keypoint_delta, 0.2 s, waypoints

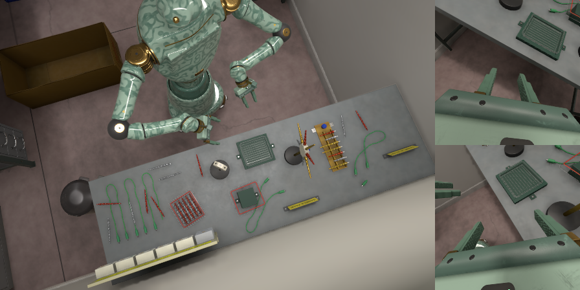R 9 1326 328, 71 71 -3, -4 -1 -100, 110. L 192 1377 505, 40 72 -57, -81 -1 -59, 46. Base. Camera 1463, 1 98 19, 100 -1 0

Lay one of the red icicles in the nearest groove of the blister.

R498501498500498501500499501 L498500498500500501500499501 B513460470
